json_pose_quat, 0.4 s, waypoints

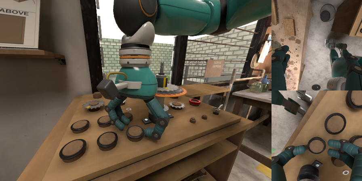R 341 -137 28, -1 1 -100, 86 52 0, 46, tips 0 -32 130, 12 31 130, -12 31 130. L 301 367 361, 0 0 -100, 0 -100 0, 126, tips 0 75 145, 12 -74 147, -12 -74 147. Base. Head -30 16. Camera 179 -47 179, 83 -48 -27, -50 -87 0
{"right": {"position": [0.341, -0.137, 0.028], "rotation": [0.005, -0.491, -0.871, -0.002], "gripper": 0.046, "thumb": [0.000, -0.032, 0.130], "index": [0.012, 0.031, 0.130], "middle": [-0.012, 0.031, 0.130]}, "left": {"position": [0.301, 0.367, 0.361], "rotation": [0.000, -1.000, 0.000, 0.000], "gripper": 0.126, "thumb": [0.000, 0.075, 0.145], "index": [0.012, -0.074, 0.147], "middle": [-0.012, -0.074, 0.147]}, "base": [0.000, 0.000, 0.000], "head": [-0.522, 0.277]}

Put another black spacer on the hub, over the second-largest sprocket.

{"right": {"position": [0.340, -0.138, 0.021], "rotation": [0.004, -0.491, -0.871, -0.002], "gripper": 0.043, "thumb": [0.000, -0.030, 0.130], "index": [0.012, 0.029, 0.130], "middle": [-0.012, 0.029, 0.131]}}
